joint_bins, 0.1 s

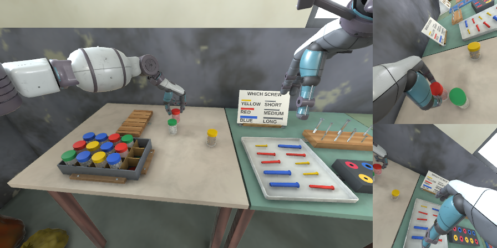R joints 138 47 -72 121 75 -98 70, 670 -116 305, 0 0 -100, 100 0 0, 119, tips 21 -14 152, 30 130 154, 6 130 155. L joints -44 127 77 82 111 -52 -24, 878 295 96, -1 0 -100, -68 73 0, 22, tips 21 -27 153, 23 -85 155, 9 -54 87. Torso joints 285. Camera 261 29 454, 79 27 -55, 32 -95 0

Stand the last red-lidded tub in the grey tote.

128 128 128 128 128 128 128 255 128 128 128 128 128 128 128 128 128 131 124 131 134 125 124 135 17 128 128 128 128 128 128 128 128 127 129
